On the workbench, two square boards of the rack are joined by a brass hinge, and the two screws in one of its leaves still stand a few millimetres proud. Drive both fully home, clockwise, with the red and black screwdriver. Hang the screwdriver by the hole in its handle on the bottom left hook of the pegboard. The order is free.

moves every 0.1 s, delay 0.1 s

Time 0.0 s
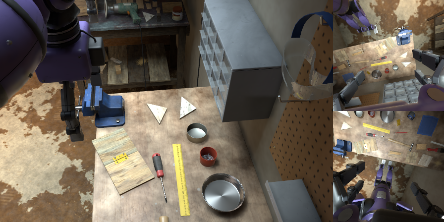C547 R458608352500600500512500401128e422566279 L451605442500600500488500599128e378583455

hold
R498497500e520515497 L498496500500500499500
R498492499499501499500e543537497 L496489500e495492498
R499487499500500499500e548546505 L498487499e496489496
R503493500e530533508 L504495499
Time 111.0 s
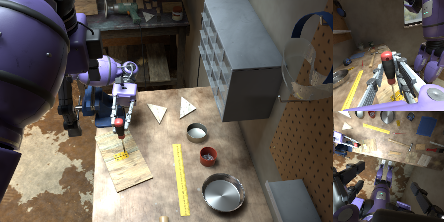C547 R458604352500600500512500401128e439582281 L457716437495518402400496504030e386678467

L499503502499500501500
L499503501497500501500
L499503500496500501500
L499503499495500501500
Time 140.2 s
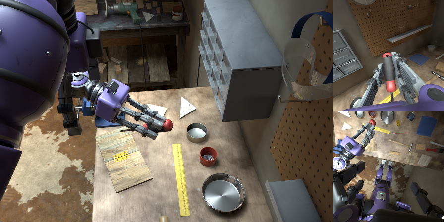C547 R458604353500600500512500401128e439582281 L493663394590532470469499405029e384616471

L546458477497481498500
L548459479497481498500
L550459481498480498500e552480449
L549462484498484498500e542483451
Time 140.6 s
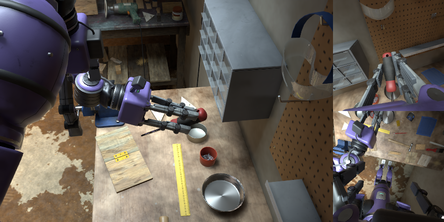C547 R458604353500600500512500401128e439582281 L514645384595530496497496400029e409608455

L544468488499491498500e528489463
L535475494499496498500
L524483500
L515489502
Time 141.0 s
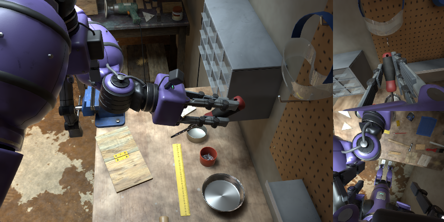C547 R459604352500600500512500401128e439582281 L533631379595528512514495401029e423603438

L508495501
L503498500
hold
hold
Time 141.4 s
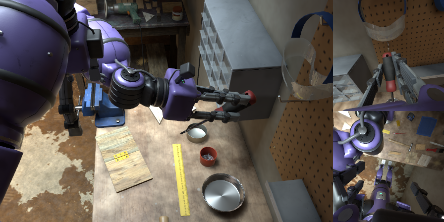C547 R458604352500600500512500401128e439582281 L537628379595527512514494401029e424603436

hold
hold
L508493500501499506500
L516486499501498512500
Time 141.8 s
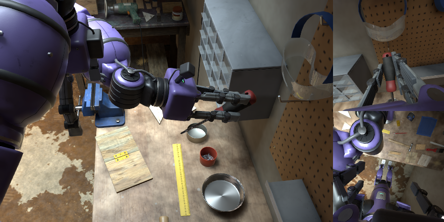C547 R458604353500600500512500401128e439582281 L537628379596527512514494401029e424603437

L520482499500498509500
L521487500
L520494502
L518499503
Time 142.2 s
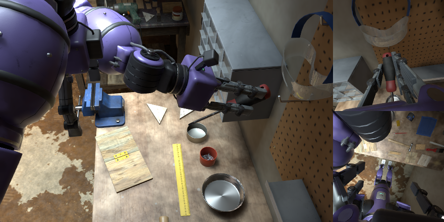C547 R458604352500600500512500401128e439582281 L545622379591538514517497401029e427599429

L513502502
L508503500
hold
hold
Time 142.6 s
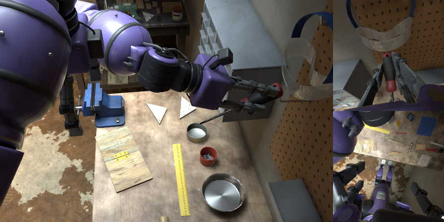C547 R459604353500600500512500401128e439582281 L551623380591538514517496401029e430601426

hold
L500500501
hold
hold
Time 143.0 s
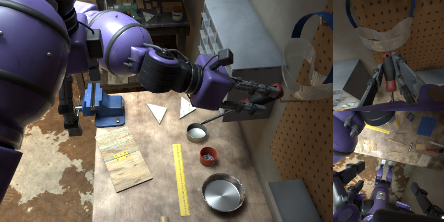C547 R458604353500600500512500401128e439582281 L551623380592538514516496401029e430601426

L501501500
L501503500
L502504500
L502505500
L503505501
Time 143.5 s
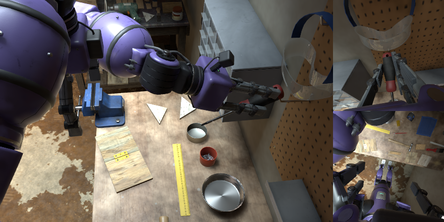C547 R458604353500600500512500401128e439582281 L552624380592538514516496401029e430601425

L503506501
L503506500
L503506500
L503506501500500497500
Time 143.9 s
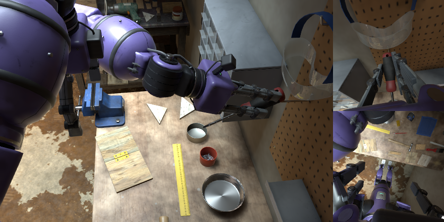C547 R458604353500600500512500401128e439582281 L553626380592538514516496401029e431603425

L503506501500500493500
L502506500501500493500
L501504500501500494500e501503502
hold
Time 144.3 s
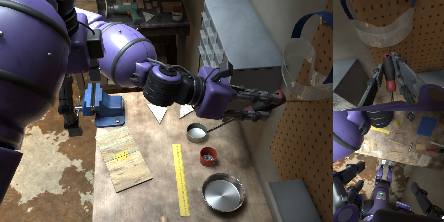C547 R458604353500600500512500401128e439582281 L554629381594530514516496401029e432606426

L500500500
hold
hold
L500500500500500500536
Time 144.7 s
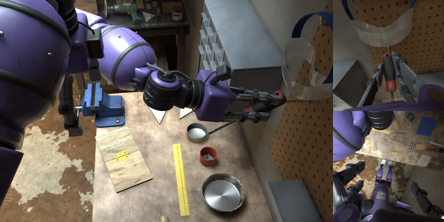C547 R458604352500600500512500401128e440582281 L555629381595528514516496401029e432606427

hold
hold
hold
hold
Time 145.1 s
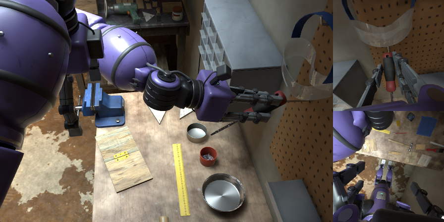C547 R458604352500600500512500401128e440583281 L555629381595528514516496401040e432606427

hold
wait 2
L499500500
L494499499
L488496498
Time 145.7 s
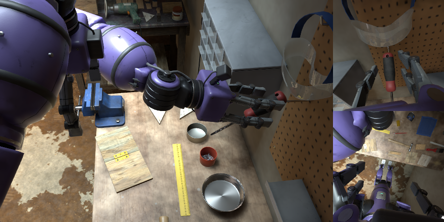C547 R458604353500600500512500401128e440583281 L555629381595528514516496401065e432606427

L478493497
L468491496
L462491495
L473494496
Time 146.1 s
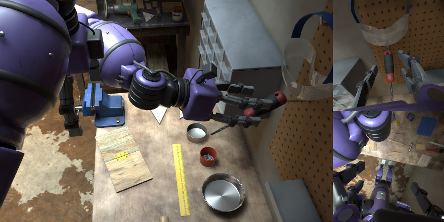C547 R459604352500600500512500401128e440583281 L545627379595528514516496401065e428603431

hold
hold
L502501500
hold
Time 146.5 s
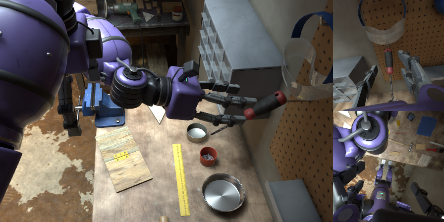C547 R458604352500600500512500401128e440583281 L538625378595528514516496401065e426601433

hold
hold
L499500500
hold
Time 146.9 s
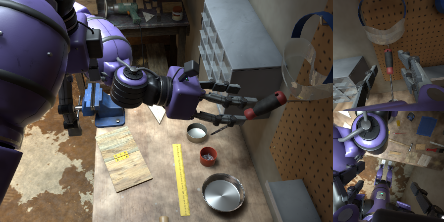C547 R458604353500600500512500401128e440582281 L538625378595528514516496401065e425601434

hold
hold
L499499500
hold
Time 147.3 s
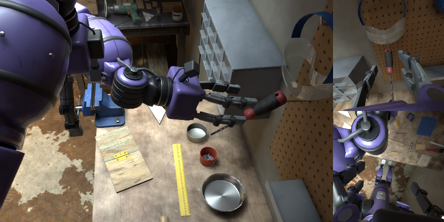C547 R459604353500600500512500401128e440583281 L538625378595528514516496401065e425601434

L496500502500503500500
L488501506500508500500
L479502513500513500500
L471502518500516500500
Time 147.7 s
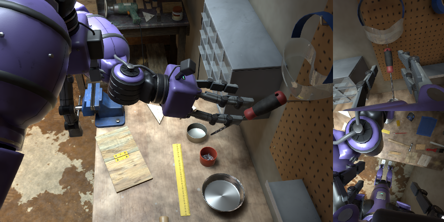C547 R459604352500600500512500401128e440583281 L536625379596528509511496401065e422601438

L466501519499516500500
L467501518499513500500
L473502514500509501500
L482502510500506501500e476499515
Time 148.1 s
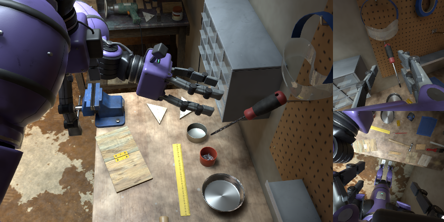C547 R458604353500600500512500401128e440583281 L522626387595527488489495401065e405603455

L490501505500503500500e485497508
L496500502e494499503
hold
hold
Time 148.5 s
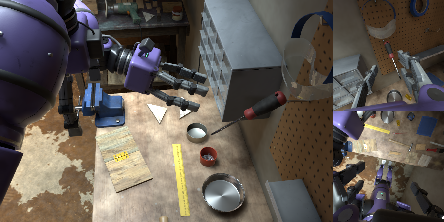C547 R458604353500600500512500401128e440583281 L516626390595528483483495401065e398603460

hold
L500500500
hold
L501500501
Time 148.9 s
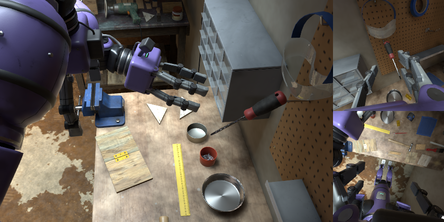C547 R459604353500600500512500401128e439582281 L516626390595528483483495401065e398603460

hold
hold
hold
hold
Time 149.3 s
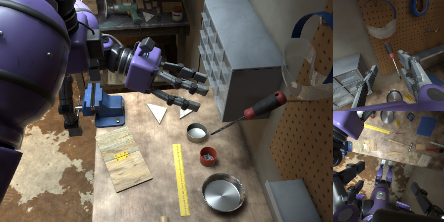C547 R458604353500600500512500401128e439582281 L517626390595528483483495401065e398603460

hold
hold
hold
hold
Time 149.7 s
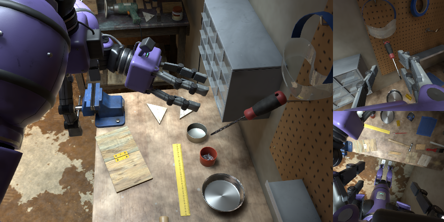C547 R458604352500600500512500401128e439582281 L517626390595528483483495401065e398603460

hold
hold
hold
hold
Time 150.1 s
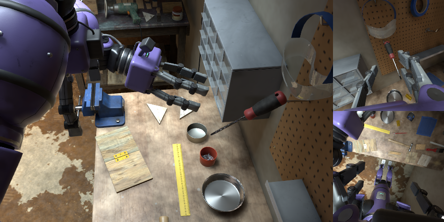C547 R458604352500600500512500401128e439582281 L517626390595528483483495401065e398603460

done
